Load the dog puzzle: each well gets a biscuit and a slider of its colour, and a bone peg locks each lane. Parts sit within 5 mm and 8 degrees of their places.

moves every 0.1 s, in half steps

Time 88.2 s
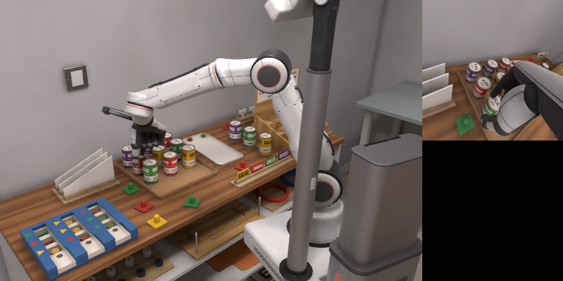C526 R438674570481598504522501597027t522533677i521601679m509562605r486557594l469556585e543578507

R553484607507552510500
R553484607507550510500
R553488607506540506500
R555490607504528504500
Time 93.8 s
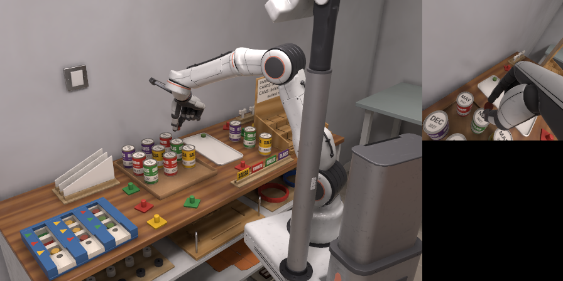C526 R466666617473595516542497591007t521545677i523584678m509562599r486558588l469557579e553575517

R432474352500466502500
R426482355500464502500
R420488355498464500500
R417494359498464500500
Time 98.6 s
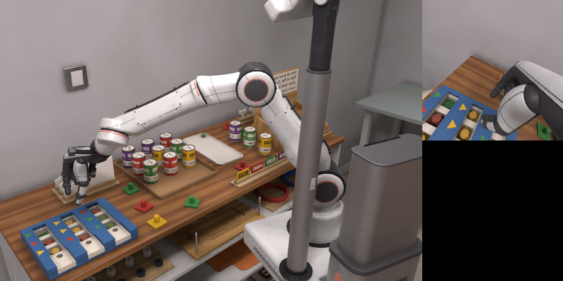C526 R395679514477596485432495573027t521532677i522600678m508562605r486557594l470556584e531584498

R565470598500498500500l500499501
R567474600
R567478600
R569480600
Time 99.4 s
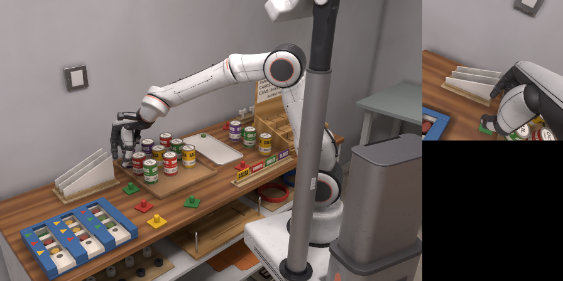C526 R423670558478597491442495582027t521532677i522600678m508562605r486557594l469555584e552574507

R567488600513542489500
R563490598511542489500
R563492598511542489500
R563494602513542489500
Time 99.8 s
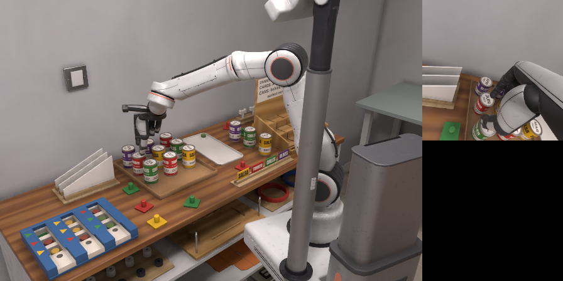C526 R438669580484599503469492595027t521532677i522600678m508562605r486557594l469555584e553574509

R561496602513542489500
R559498602513542489500
R559500602513542489500
R559502602511540489500
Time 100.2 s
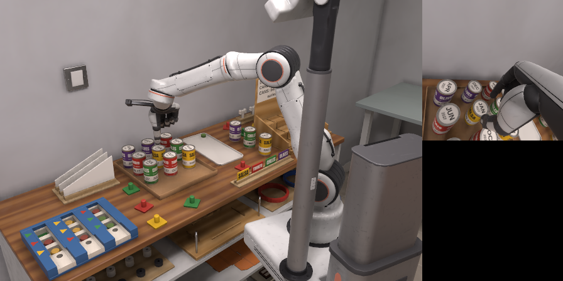C526 R451669603494599514498486599027t521532677i522600678m508562605r486557594l469555584e548576514

R559504604511534489500
R559506608508522493500
R559508610
R559510606504502500500
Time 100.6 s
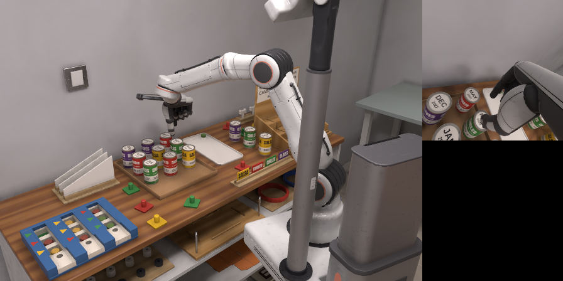C526 R462671624500599517510483598027t521532677i522600678m508562605r486557594l469555584e545580523

R557512606504502500500
R555514609
R553516609504502500500
R551520607504504498500
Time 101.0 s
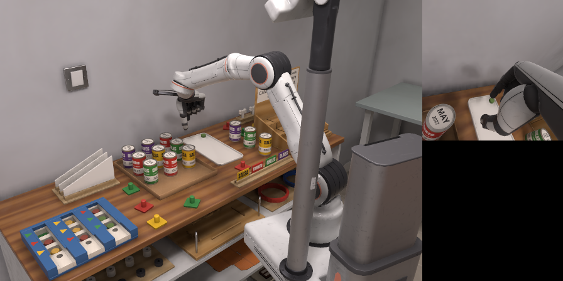C526 R476675650501598517511483598027t521532677i522600678m508562605r486557594l469555584e545585533

R551524607
R549532607504502500500
R545538607504502500500
R539546602504504500500
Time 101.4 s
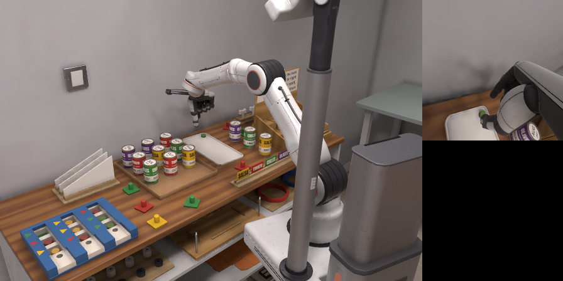C526 R485682670502599517512483598027t521532677i522600678m508562605r486557594l469555584e544594547

R532550592
R523548571
R513540547
R506530530
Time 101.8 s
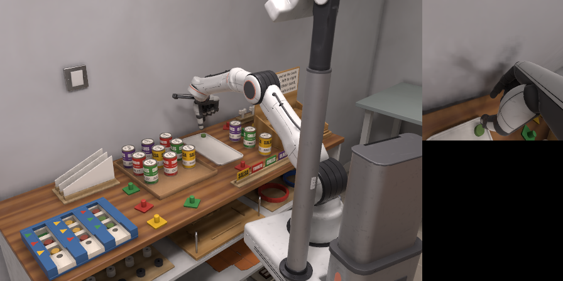C526 R490693687503598517514483598027t521532677i522600678m508562605r486557594l469555584e543606558

R503524520504502500500
R501514508
R498502502
hold
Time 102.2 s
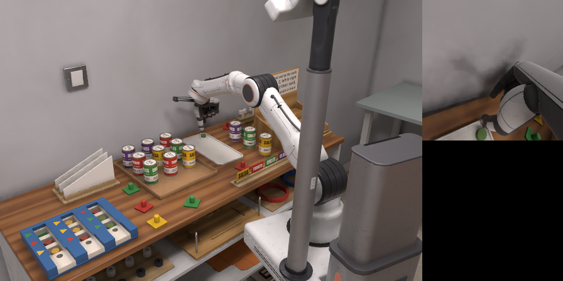C526 R490696689503598518514481597027t521532677i522600678m508562605r486557594l469555584e542609560

R500498498
hold
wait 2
R500496496
hold
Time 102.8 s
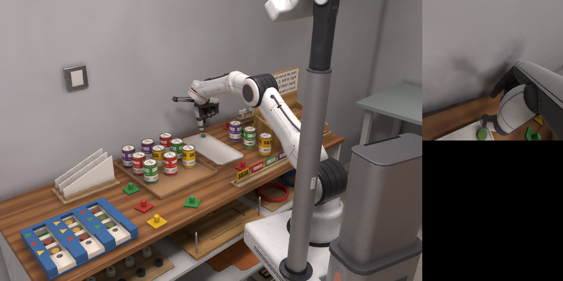C526 R490696689503598519514481597027t521532677i522600678m508562605r486557594l469555584e542609560

R502498498
hold
hold
R502504498
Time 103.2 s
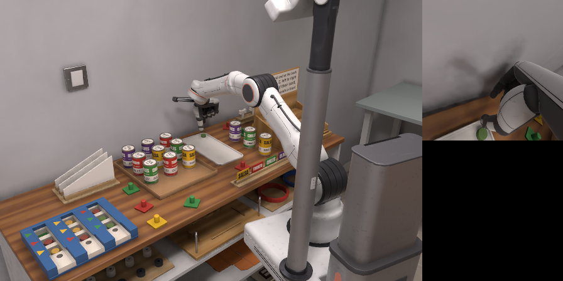C526 R490696689503598519514481597027t521532677i522600678m508562605r486557594l469555584e542609560

R502510498
R502512500
R502504498
R505500492
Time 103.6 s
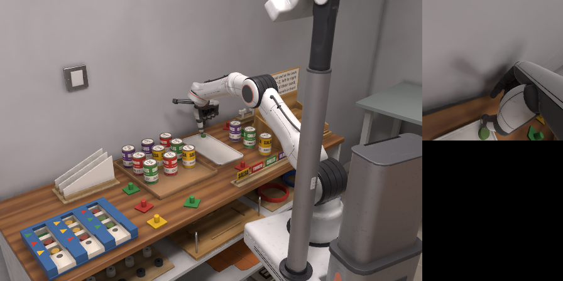C526 R490698689503598519514481597027t521532677i522600678m508562605r486557594l469555584e542610560

R507500486
R507504486
R505506490
R507504489
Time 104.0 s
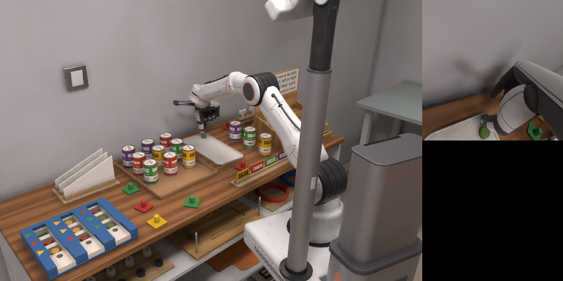C526 R491699686503598519514481597027t521532677i522600678m508562605r486557594l469555584e542608559

R507500487
R507498487
R507498487
R505492492
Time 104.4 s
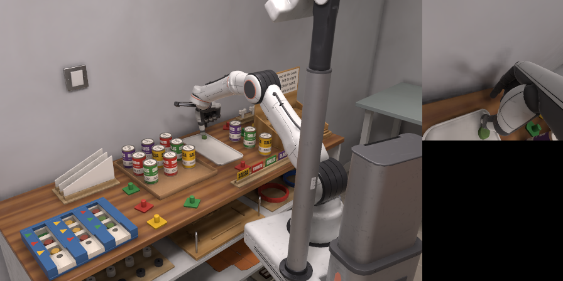C526 R492700684503598519514481597027t521532677i522600678m508562605r486557594l469555584e543605557

R502482498
R502476494498496500500
R503474486498488500500
R507478480496470498500
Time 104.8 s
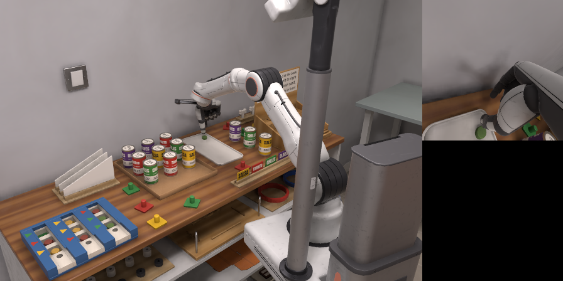C526 R492696683502598518512481598027t521532677i522600678m508562605r486557594l469555584e545602556

R507486478492454497500
R507494480490454499500
R505494484492462501500
R505496484494466500500
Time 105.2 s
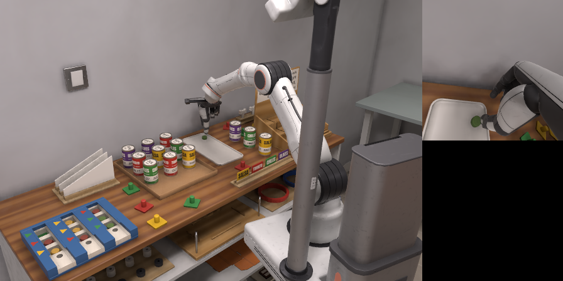C526 R493694678500599513479487597027t521532677i522600678m508562605r486557594l469555584e551596554

R505496486494466498500
R505500486492468499500
R503500486492468501500
R503502486494468500500
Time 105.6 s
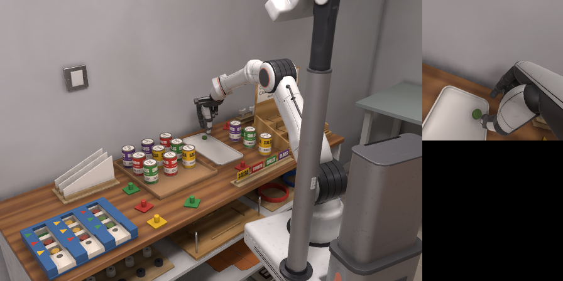C526 R493694675499600509459492591027t521532677i522600678m508562605r486557594l469555584e555595554

R505506486494466500500
R503508484492464501500
R503512486492470501500
R501516488496484502500
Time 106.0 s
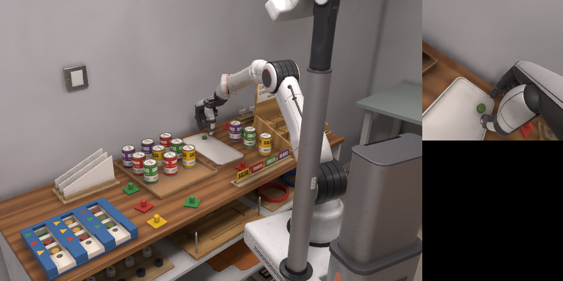C526 R494696671499600503435496576027t521532677i522600678m508562605r486557594l469555584e557597557

R501516492498494502500
hold
R502500498
hold
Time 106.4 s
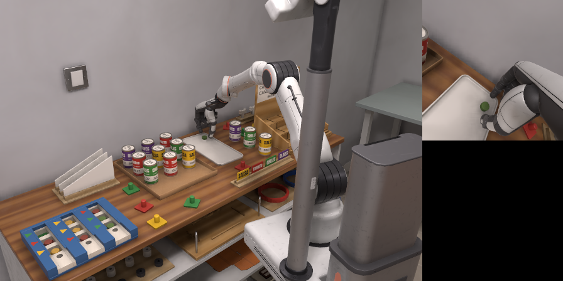C526 R494698670498600503433496574027t521532677i522600678m508562605r486557594l469555584e558597558

hold
R498500498t501507500i500494500
R494504498
R494508498t500506500i500494500
